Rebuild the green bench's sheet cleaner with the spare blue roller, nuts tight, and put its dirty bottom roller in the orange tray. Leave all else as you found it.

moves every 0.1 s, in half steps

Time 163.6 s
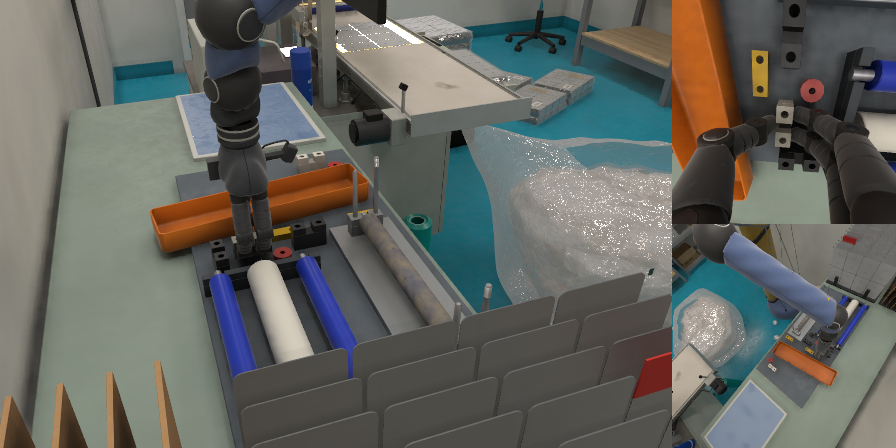C533 R465632446498600505531505405015t500481676i515518678m485518678e549487485

hold
R502496498
hold
Rt500509497i500492497m500492497
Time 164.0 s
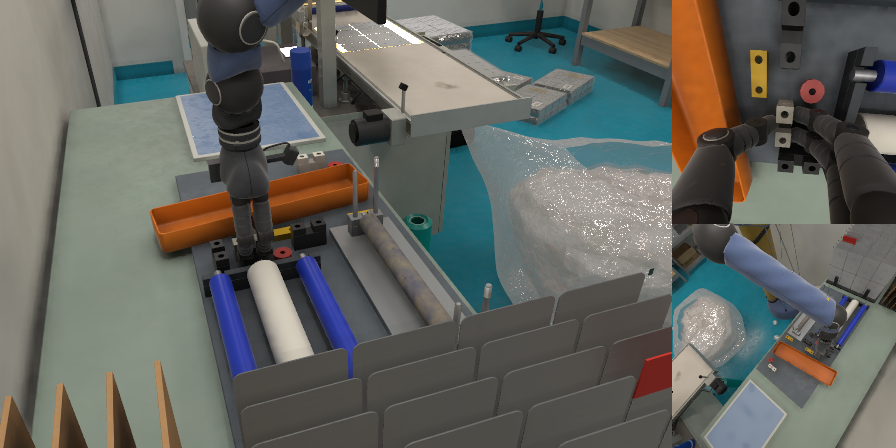C533 R465633446498600505531506405015t500481676i515518678m485518678e549487485

Rt500503499i500497499m500497499
R504498498t500499500i500501500m500501500
Rt500498500i500502500m500502500
Rt500497500i500504500m500504500
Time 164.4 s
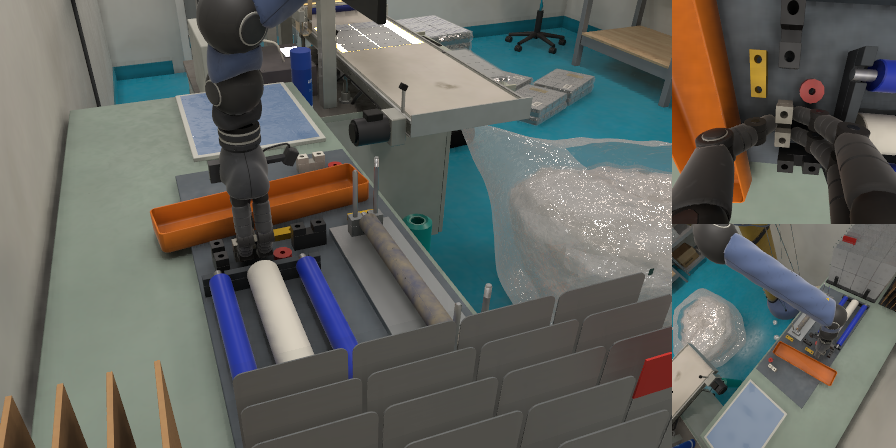C533 R465633446498600505531506405018t500479676i515520678m485520678e549487485

Rt500496500i500505500m500504500
Rt500490500i500510500m500510500
hold
R502492498
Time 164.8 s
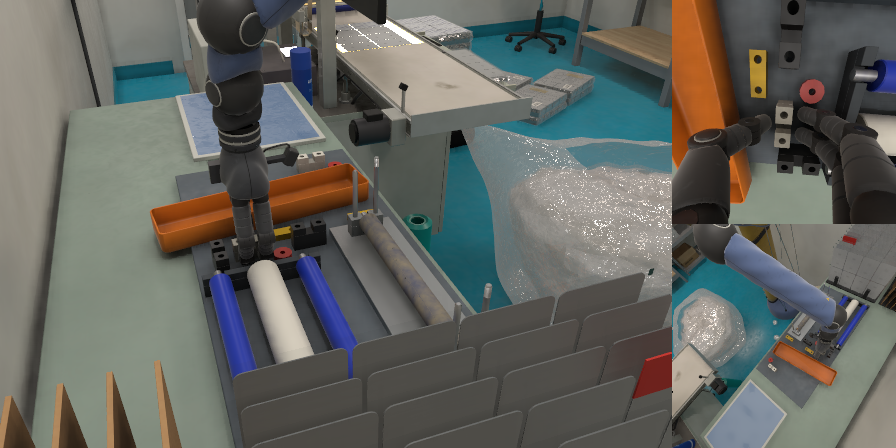C533 R465633446498600505531506405032t500472676i515527678m485527678e549487485

R504472498
R506452497500498500500t500499500e500480502
R519438492500490500500e505470513
R536438484500478500500e512470523
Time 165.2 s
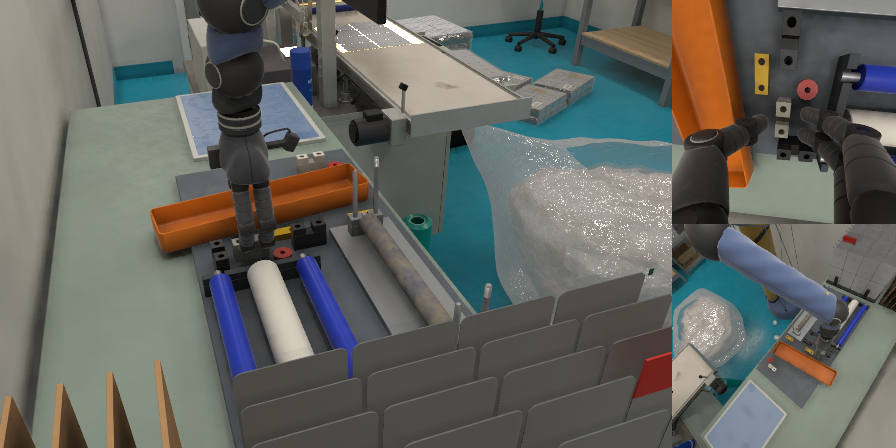C533 R465627445497600505533505406040t500468676i515530678m485530678e550482488

R563452472498456500500e522482541
R586468463498438498500e527496549
R597480456498430498500
R599486454500426496500
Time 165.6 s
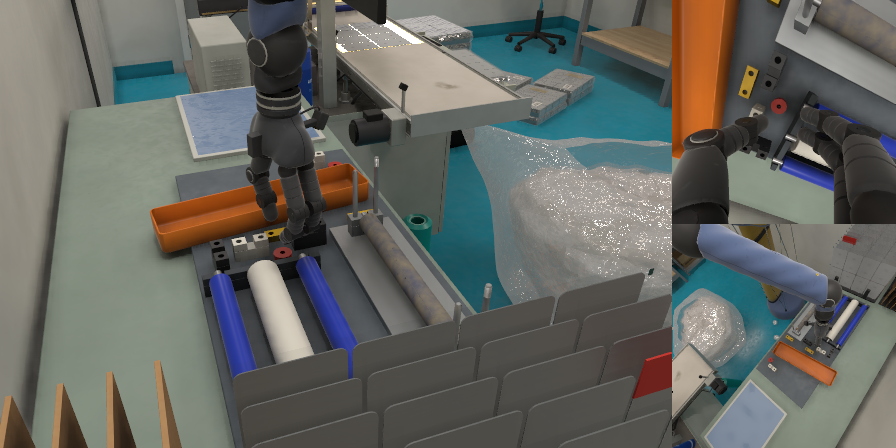C533 R479618439496600503563505423040t500468676i515531678m485530678e557479499

R601486454500424496500e521510532
R599490454498426496500
R601492454498426496500
R601490454498426496500
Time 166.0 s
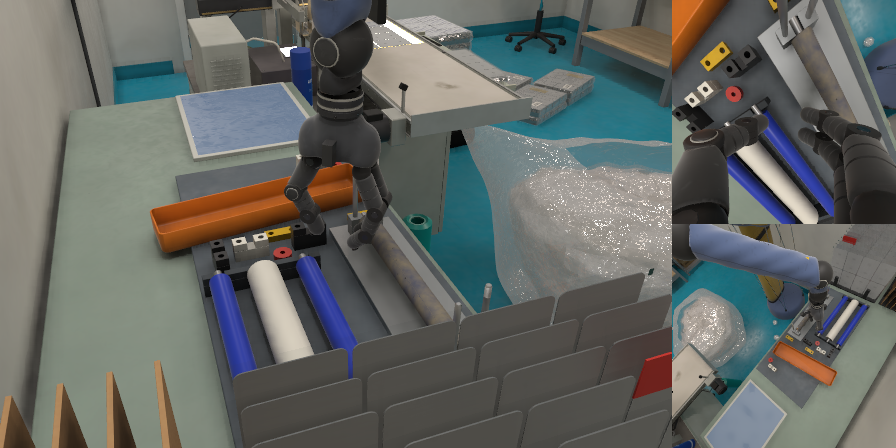C533 R502616428496600500596504474040t500468676i515531678m485531678e561480505

R601496454500426496500
R595504456500428496500e497500494
R574522466500444496500e491502489
R551538475500462496500
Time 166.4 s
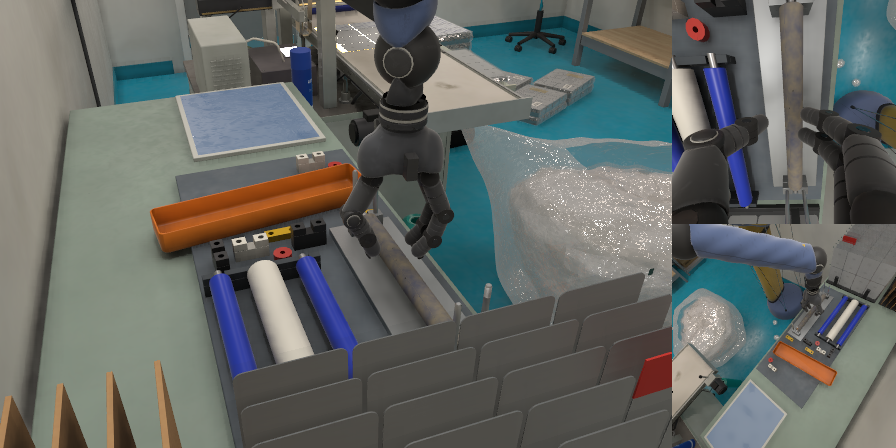C533 R521618419498600500597502524040t500468676i515531678m485531678e561479505

R528552487500482498500
R511554495
R504540500498500500500e500534498
R504522500e505530507
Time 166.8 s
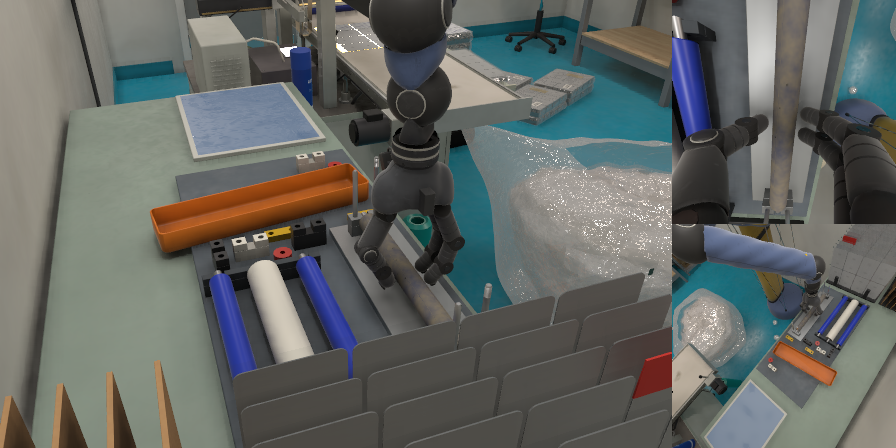C533 R525628418499600500595501532040t500468676i515531678m485531678e559484502

Re505518507
R502498498
R502496498
hold
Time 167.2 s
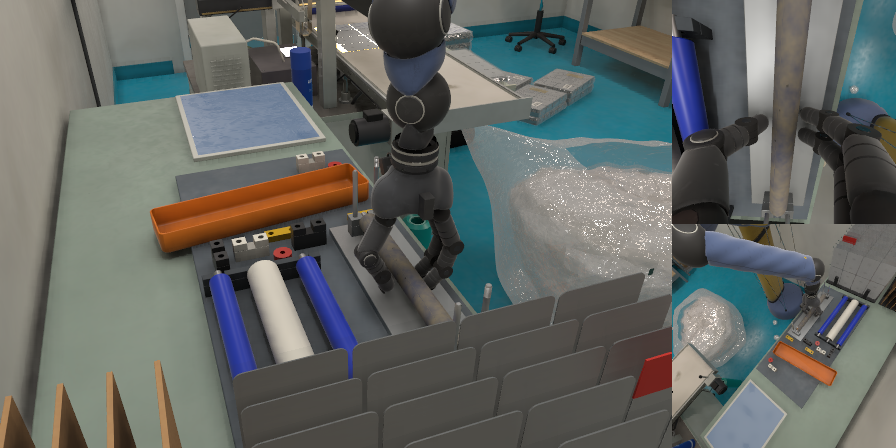C533 R525630418499600500595501532040t500468676i515531678m485531678e559486503

hold
hold
hold
R504496500
hold
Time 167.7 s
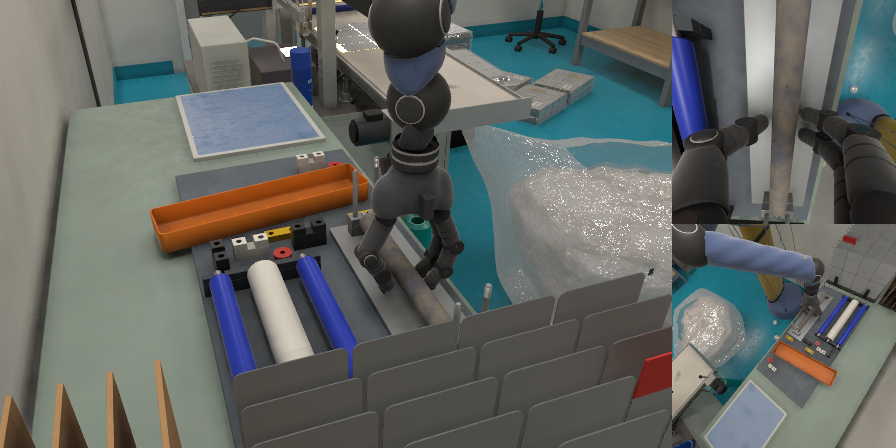C533 R525630418499600500595501531040t500468676i515531678m485531678e559486503

hold
R502496500
hold
R502498498t500508500i500492500m500492500
R504500498500500498500t500502500i500499500m500499500
Rt500509497i500493498m500493498
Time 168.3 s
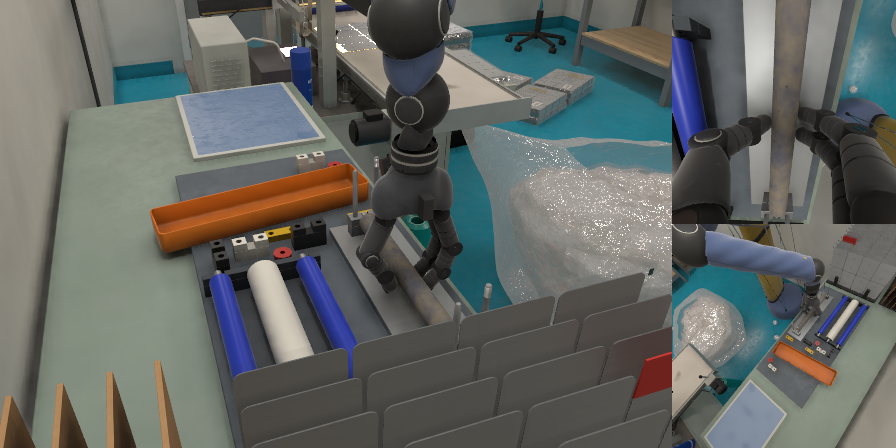C533 R525630418500600500595500531032t500472676i515527678m485527678e559486503

R504494498t500504500i500496500m500496500
Rt500498501i500497501m500497501
Rt500501500i500500501m500500501
Rt500511496i500493497m500493497
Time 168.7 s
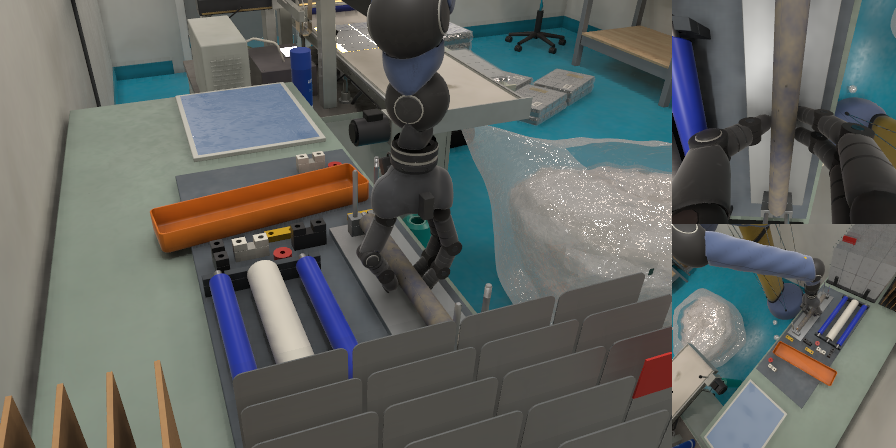C533 R525630418500600500595500531029t500473676i515525678m485524678e559486503

R502496498t500521492i500486495m500486495
Rt500522491i500484494m500485494
Rt500523491i500483494m500483494
R504482498
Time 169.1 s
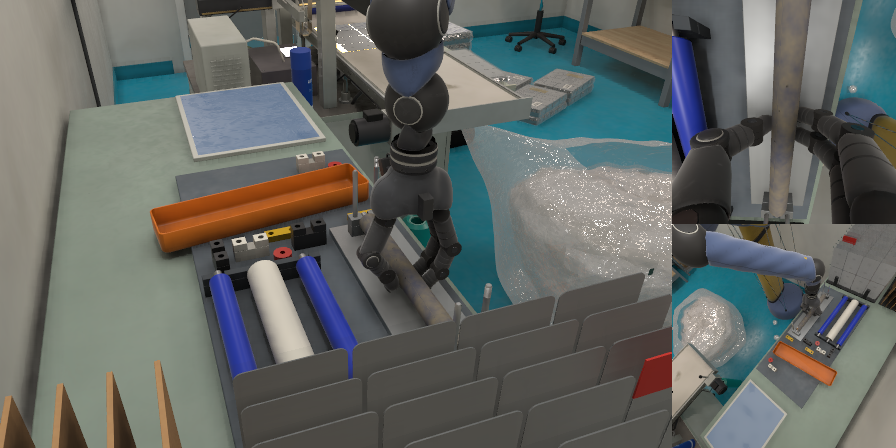C533 R525630418500600500595500531025t500476675i515523677m485523677e559486503

R504460498
R504430498
R502406500
R502390500502500500500e518464522
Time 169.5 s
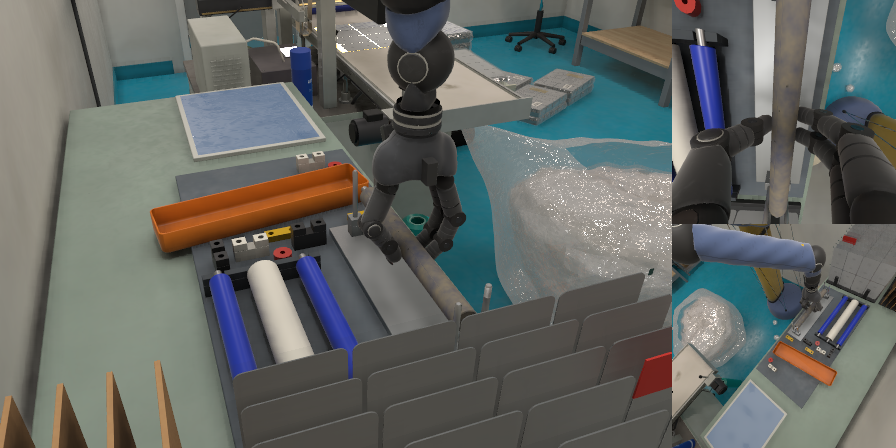C533 R525615418500600499595500532025t500476675i515523677m485523677e562483507

R502386498e514462518
R493390505502506500500e518466522
R480402522502516498500e521476526
R461426542500530498500e522486522
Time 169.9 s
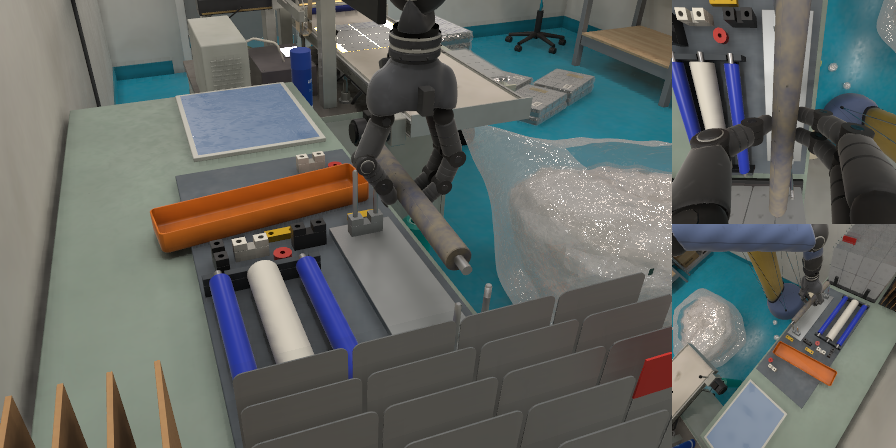C533 R522594421500600500597501524025t500476675i515523677m485523677e567476512

R441462560500544498500e520494522
R432494573500552500500e516506516
R430512575502552500500e512510515
R430522575502552500500e505510507
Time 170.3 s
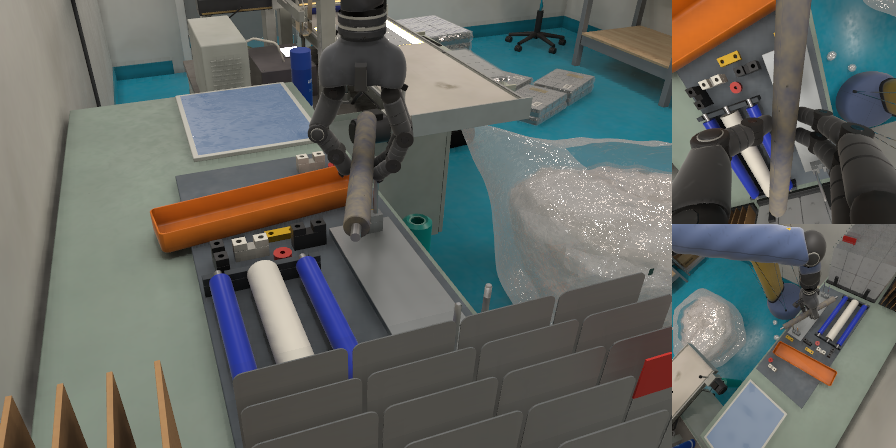C533 R507594436501600500599499487025t500476675i515523677m485523677e571476517

R432524573502552502500e504510504
R432524573502552502500e500512502
R432524575502552502500e496514498
R430524575500552502500e491510489
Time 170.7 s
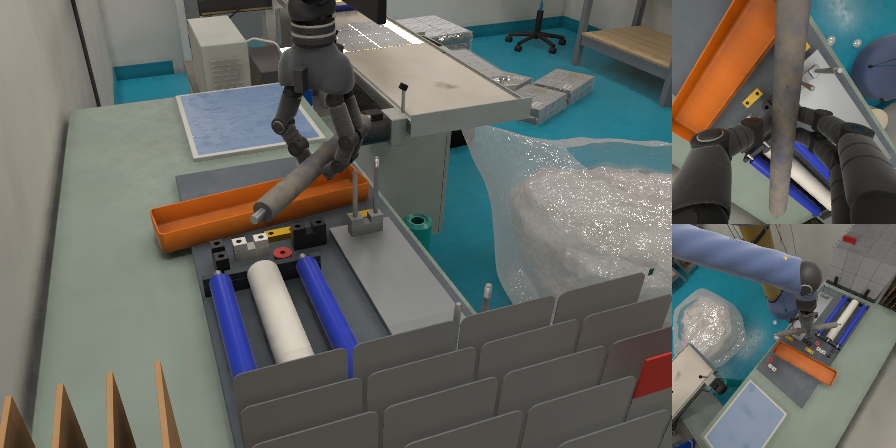C533 R492601453501600500587499451025t500476675i515523677m485523677e571478517

R432524573500552502500
R432522573502552502500
R430524573502552502500
R434524572502550502500
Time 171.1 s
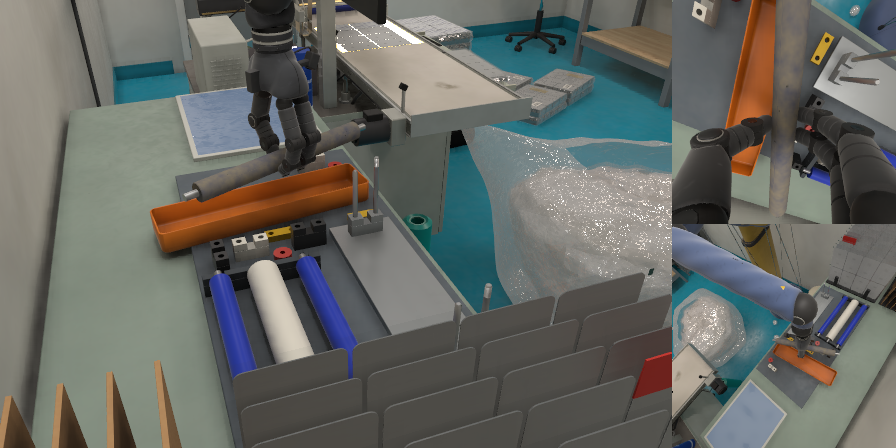C533 R476607469501600499562498421025t500476675i515523677m485523677e568480513

R439524566502548502500
R455526550502536504500
R475536528502520504500e477518473
R495536512502508502500e480514476
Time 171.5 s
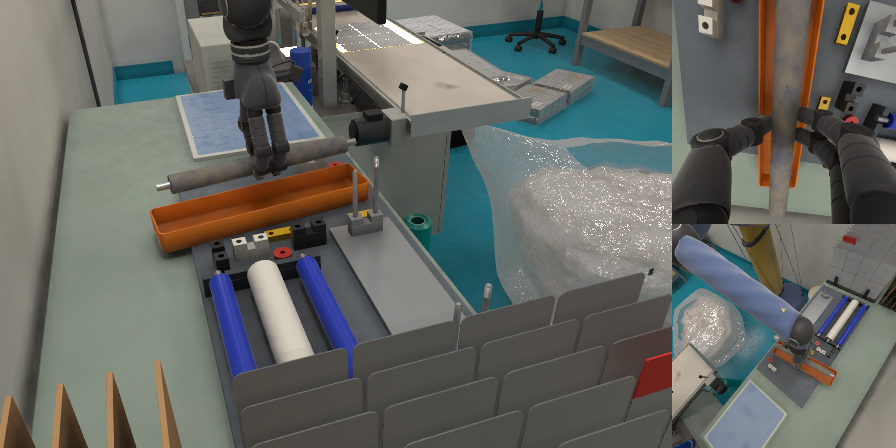C533 R468615478501600499543499410025t500476675i515523677m485523677e564484509

R500524498
R504512498
hold
hold
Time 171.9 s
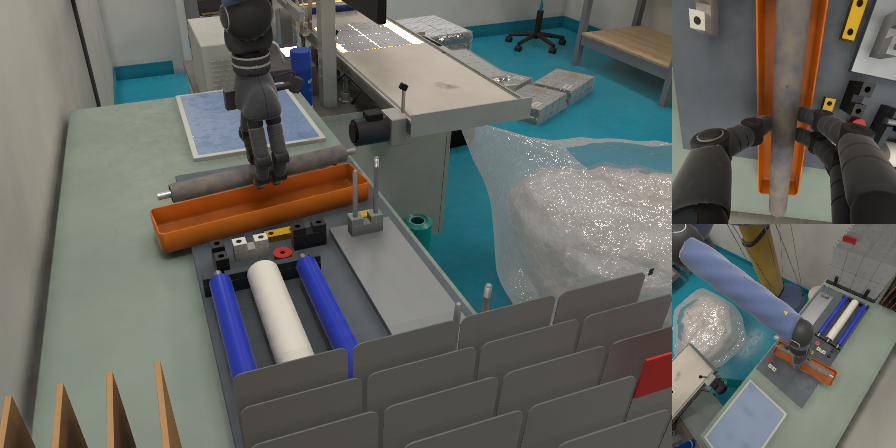C533 R468618478500600500542500409025t500476675i515523677m485523677e563485507

hold
Rt500523491i500484495m500484495
hold
hold
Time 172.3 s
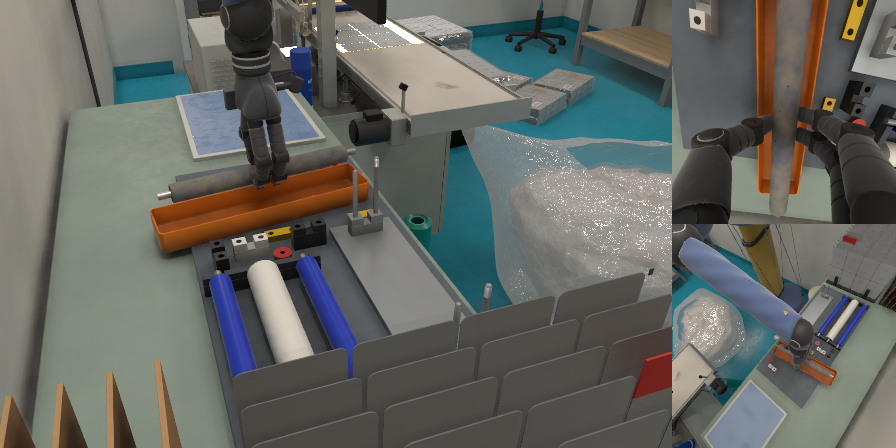C533 R468618478500600500543500410025t500476675i515524678m485524677e563485507

hold
hold
R504492498
hold
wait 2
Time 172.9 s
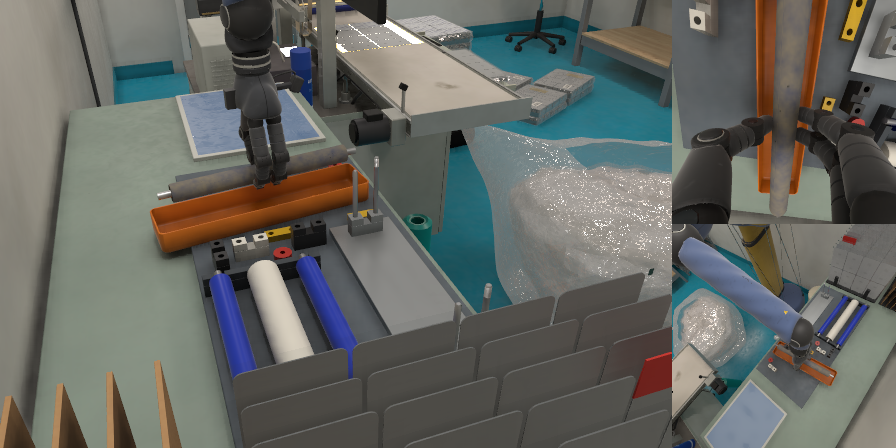C533 R468618478500600500543500410025t500476675i515524678m485524678e563485508

R504514500499500506500
R504532502497500510500
R504540504492500515500
R504534500490498521500
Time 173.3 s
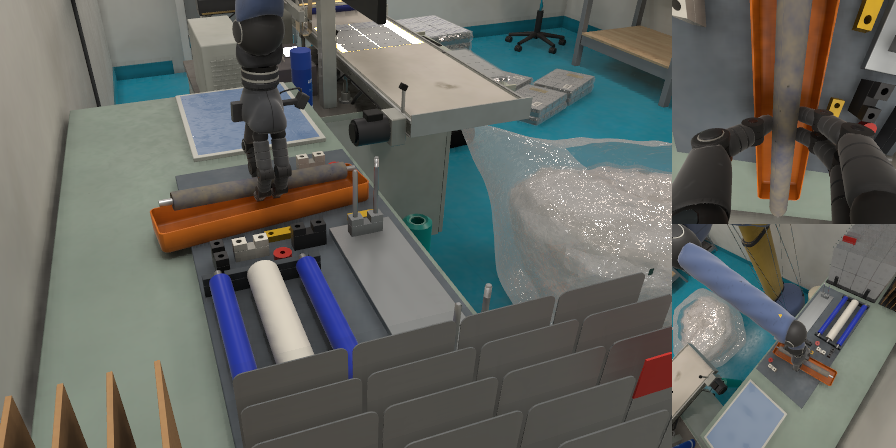C533 R468624478494600497543500410025t500477675i515524678m485524678e566487511

R506522503492500517500
R506508501495500512500
R504498496
hold
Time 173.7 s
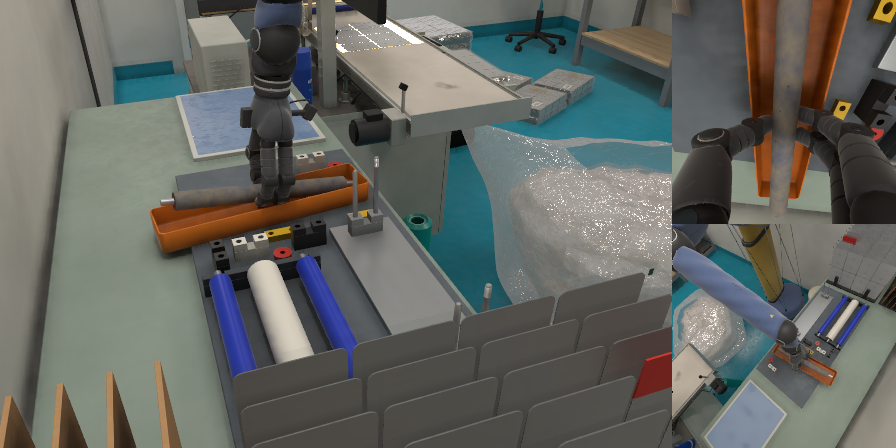C533 R468628479486599494543500410025t500477675i515524678m485524678e570489516

hold
hold
hold
R502496500t500517493i500487496m500487496
R502494498t500506498i500495499m500495499
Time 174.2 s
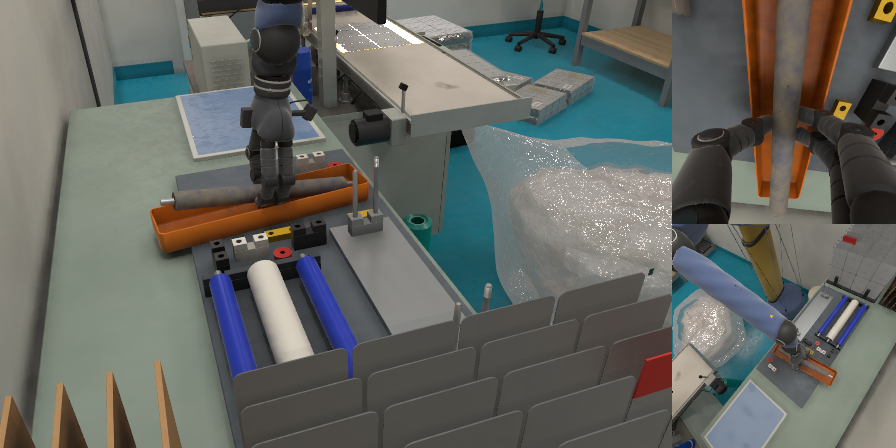C533 R468628479486599493543500410025t500477675i515524678m485524678e571489516

Rt500499500i500501500m500501500
Rt500498500i500502500m500502500
R504490498t500498500i500503500m500503500
R504486498t500497500i500505500m500504500
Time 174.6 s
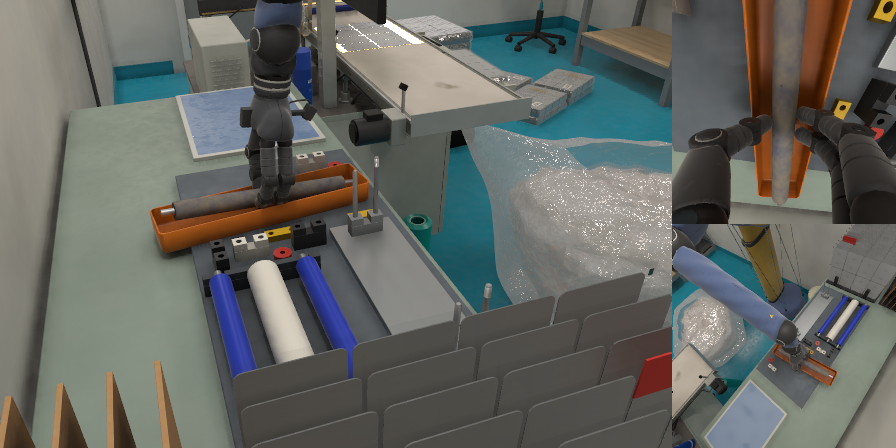C533 R468628479486599493543500410030t500473676i515526678m485526678e571489517

R504484500t500496500i500505500m500504500
R504482498t500496500m500503500
R507472493500496500500m500502500
R508460479498490498500t500498501
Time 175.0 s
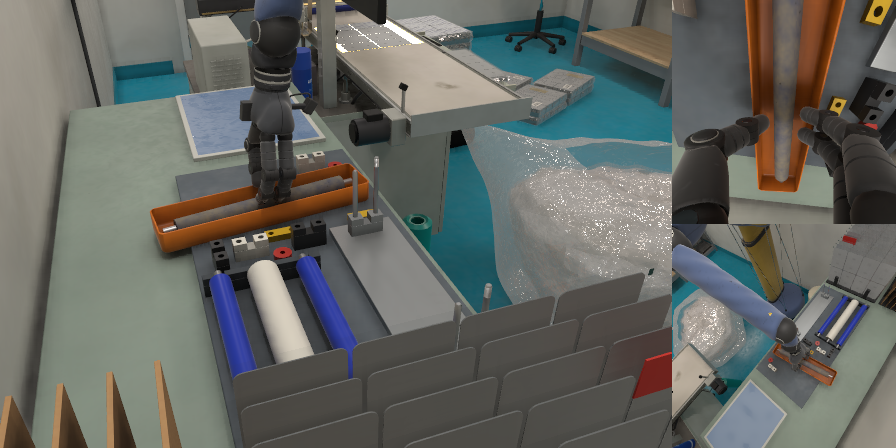C533 R468625478486599493544500410039t500469676i515530678m485530678e572488518

R504458446496476496500
R501466416495464491500e457490453
R497478397495458489500
R493486393497456490500
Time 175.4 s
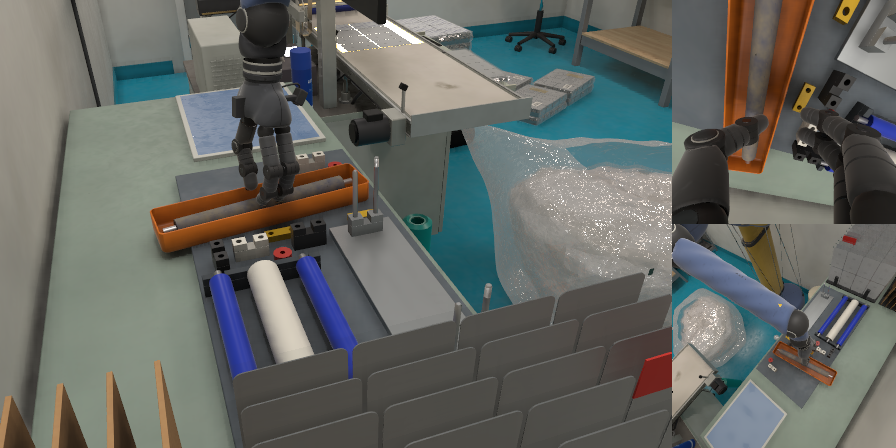C533 R468618463493599487563495423040t500468677i515531678m485531678e566485511

R493492393497454488500
R495492393497454488500
R495490393497454488500e429496390
R495490395499456488500
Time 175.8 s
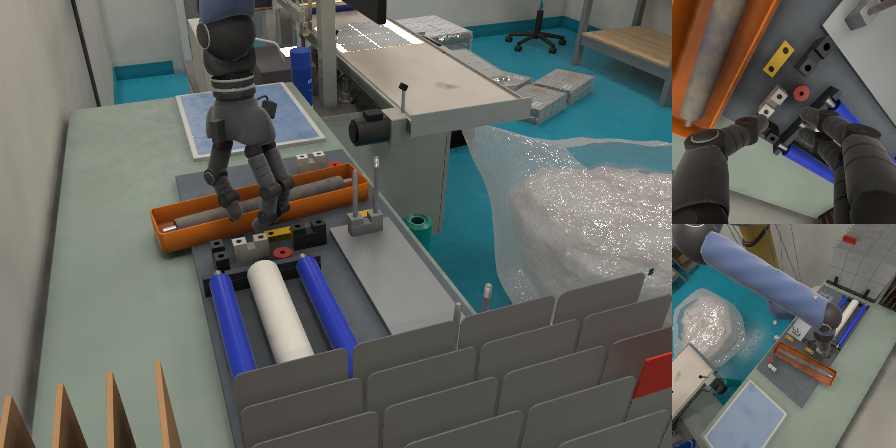C533 R467617443504599485582488445040t500468677i515531678m485531678e553484493

R493488391499456488500
R496490389501454488500
R495492393503454488500
R495492393503456488500
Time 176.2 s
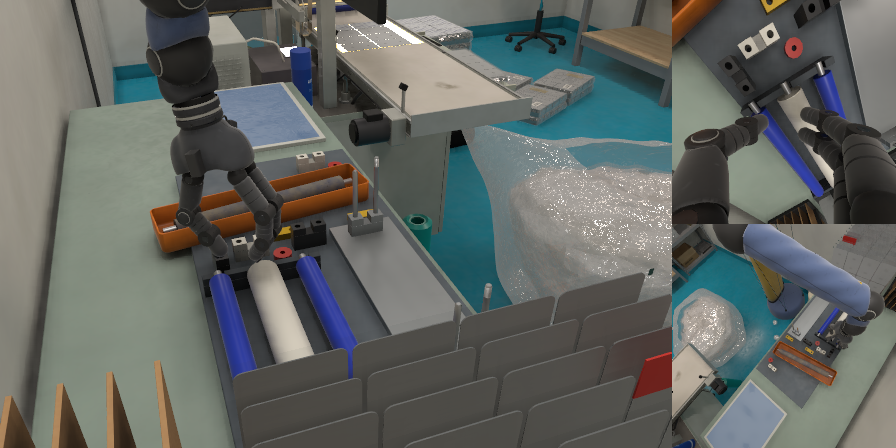C533 R465616417519598489595479479040t500468677i515531678m485531678e541483466

R497492399503458490500
R498492405505460490500
R497494413505464492500
R499498415505466492500
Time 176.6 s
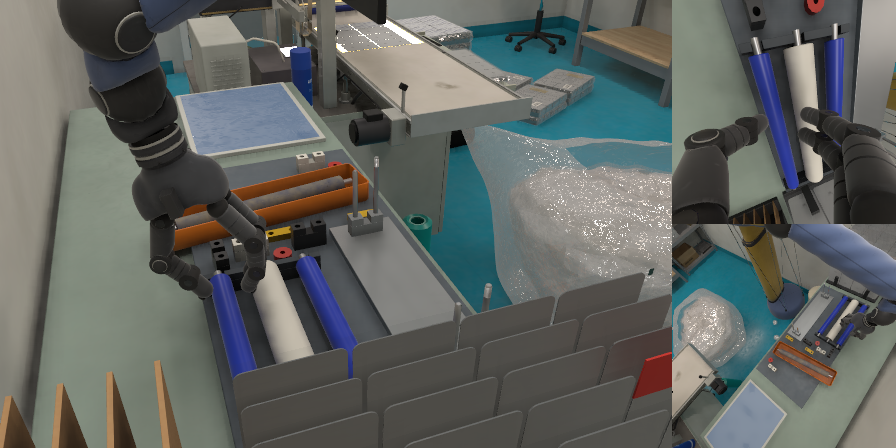C533 R464615397528596499596472507040t500468677i515531678m485531678e534485436

R502502422507466493500
R505508430507470495500
R510518443506476497500
R513520469504484496500
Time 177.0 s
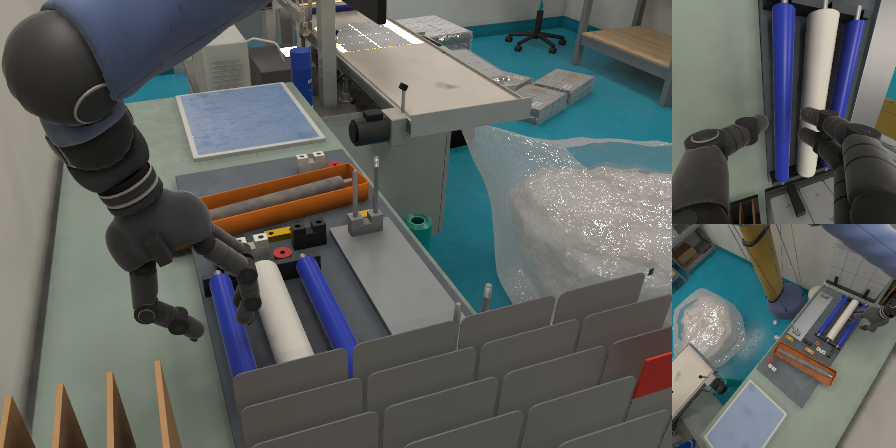C533 R463618382532594509591467526040t500468677i515531678m485531678e535490408

R513514487502492498500
R510506501
hold
R508498503
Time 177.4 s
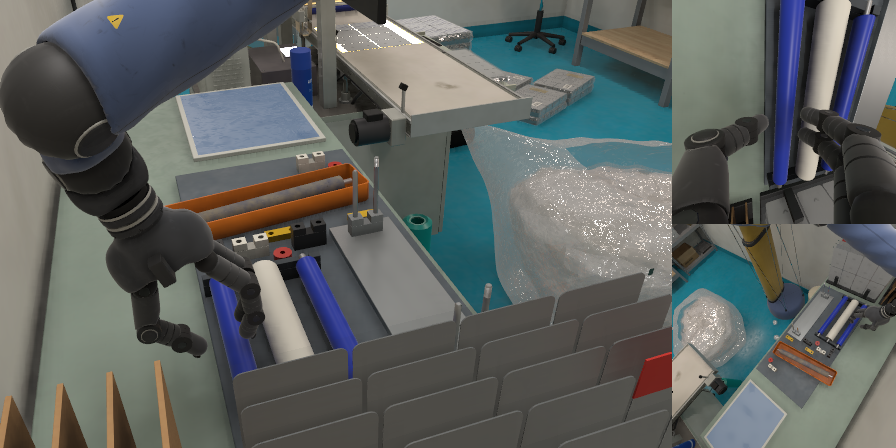C533 R464620380532594511589466529040t500468677i515531678m485531678e535493403

hold
R508500501
R512514503
R517532508
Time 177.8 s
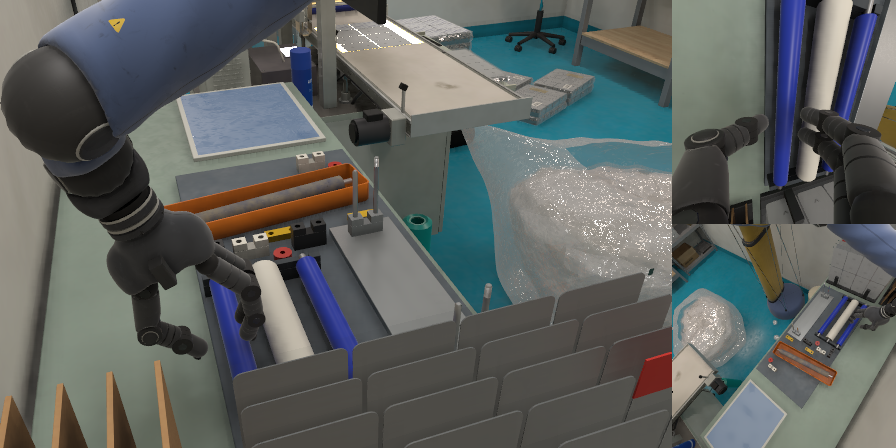C533 R464621380532594511589466529040t500468677i515531678m485531678e535494403

R521544508
R523546506
R520534504
R514518503
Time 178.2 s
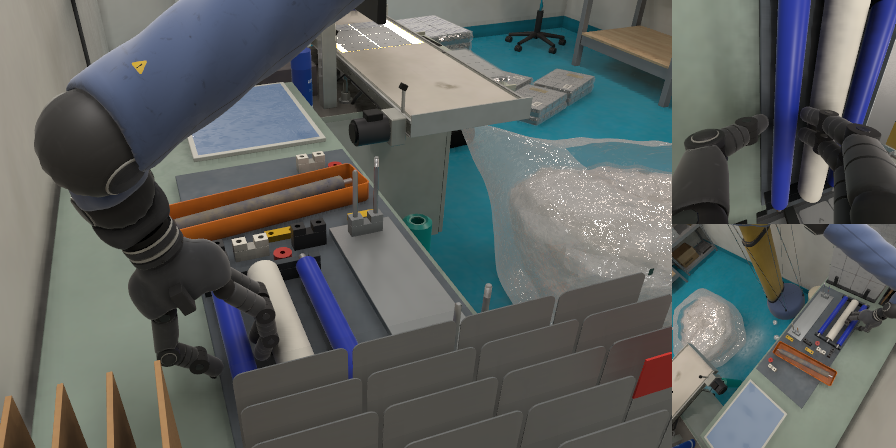C533 R467630382533594511589466529040t500468677i515531678m485531678e536499405

R510506503
hold
hold
hold
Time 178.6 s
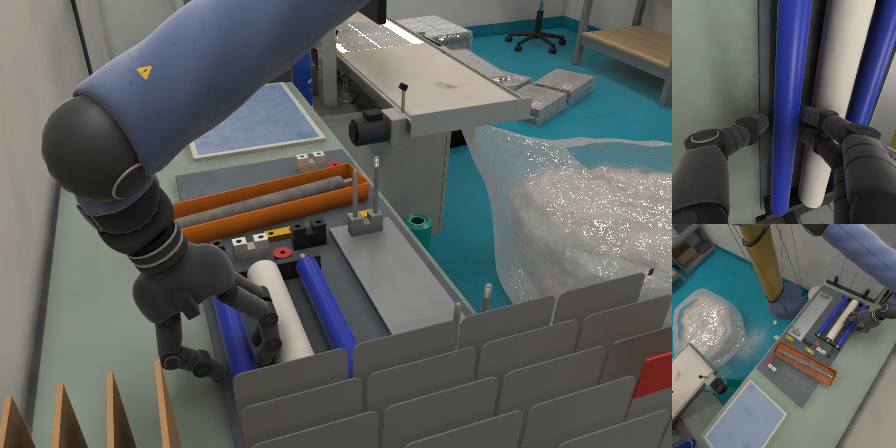C533 R468632382532594511589466529040t500468677i515531678m485531678e536499406

R508494501t500506500i500493500m500495500
R510492501498500500500i500490500
Rt500501500i500495500m500495500
Ri500501500m500495500
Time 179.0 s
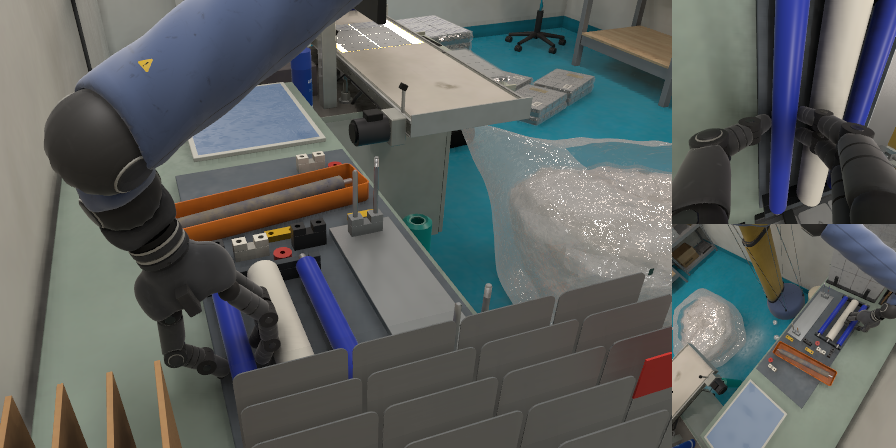C533 R469632382532594510589466529031t500472677i515525678m485526678e535498408

Rm500495500
R506496501t500506498i500495499m500497499
Rt500516495i500488497m500491497
R506492501t500524491i500482494m500485494
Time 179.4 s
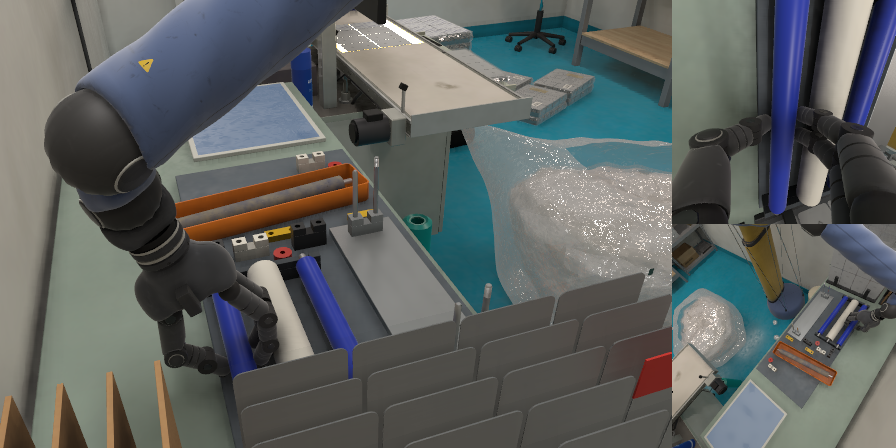C533 R469632382532594510589466529027t500474676i515523678m485523678e535498408

R506472503t500523491i500481493m500482493
R508450503500500502500t500523491
R515434508
R529432515500500504500
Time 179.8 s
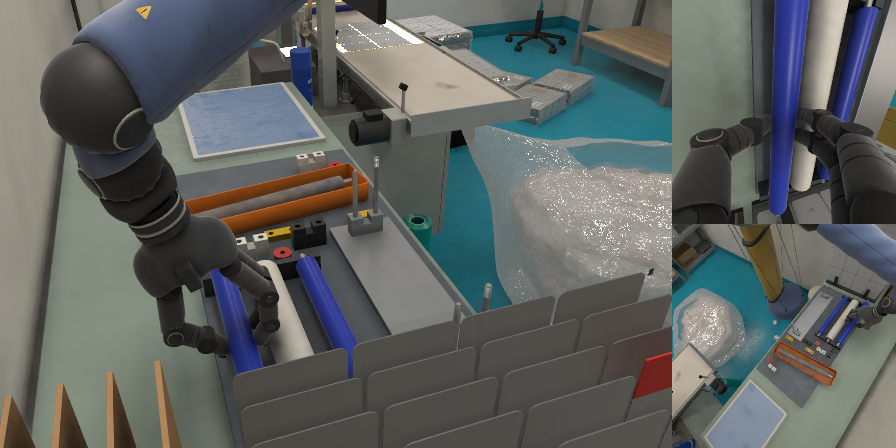C533 R470622383531595510590468530026t500475676i515523678m485523677e534490416

R545444527499500506500
R559460536497500508500
R564470539495500508500
R572466542495502510500
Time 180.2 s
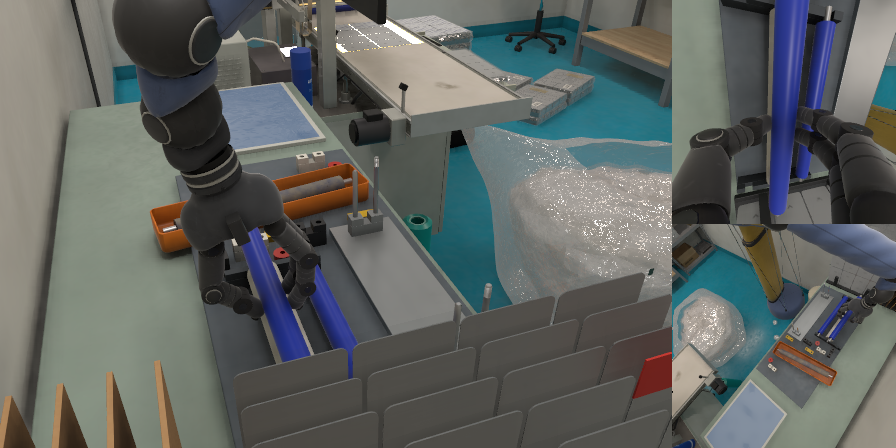C533 R482615391524597508592474530026t500475676i515523678m485523677e535478442

R582462545495500512500
R589458550495500514500
R593456554495500514500e545476629
R593456554495500512500e550480622
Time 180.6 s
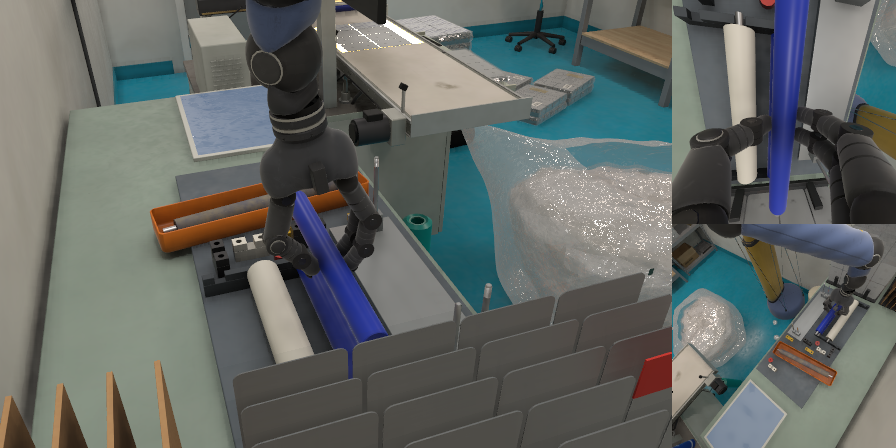C533 R500607401513599505594486531025t500475676i515523678m485523677e543472472

R593458554495500512500e556488619
R593460554495500512500e562496617
R591464554495500512500e567502612
R581482549497500512500e559510591
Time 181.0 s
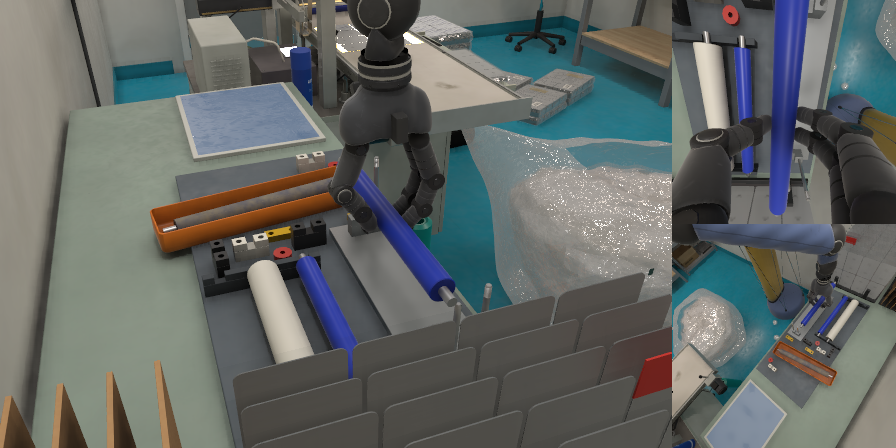C533 R518600413503600500595497531025t500475676i515523678m485523677e557469498

R568510539497500510500e547522567
R542550523e521524532
R519582508
R504586498500500500500e487546487
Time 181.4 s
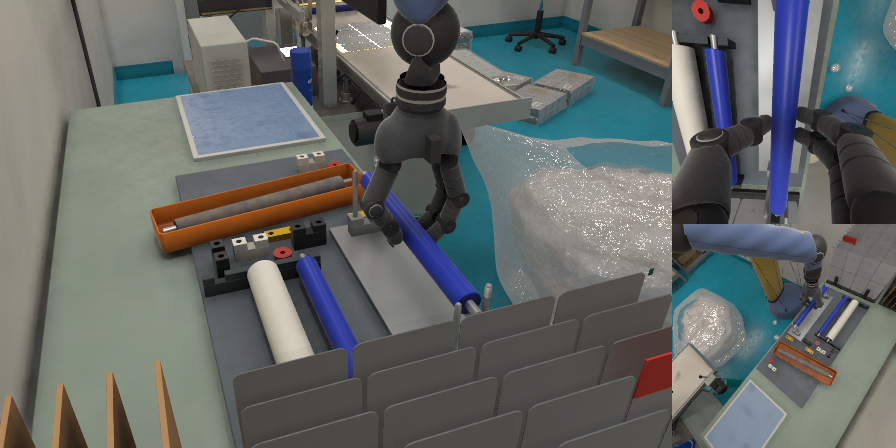C533 R525613417500600500595500532025t500475676i515523678m485523677e561474505

R504572498e494550495
R504544502
R504520500
R504504500
